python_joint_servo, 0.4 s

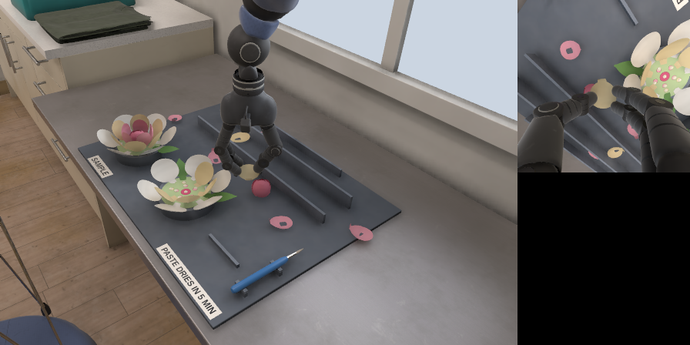R joints 77 74 -114 116 -56 -20 12, 498 -498 101, 2 0 -100, -43 90 -1, 23, tips 0 -22 176, 15 23 178, -15 23 178. Torso joints 921. Base. Camera -132 -900 634, 69 41 -60, 53 -85 3
arm.servo_j([1.337, 1.292, -1.996, 2.030, -0.984, -0.349, 0.205])
arm.gripper.move(0.023)
arm.move_thumb(0.000, -0.022, 0.176)
arm.move_index(0.015, 0.023, 0.178)
arm.move_middle(-0.015, 0.023, 0.178)
torso.move(0.921)
base.move(0.000, 0.000, 0.000)

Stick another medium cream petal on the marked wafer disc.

arm.servo_j([1.295, 1.400, -2.010, 2.049, -0.924, -0.360, -0.019])
arm.gripper.move(0.020)
arm.move_thumb(0.000, -0.020, 0.175)
arm.move_index(0.015, 0.022, 0.177)
arm.move_middle(-0.015, 0.022, 0.177)
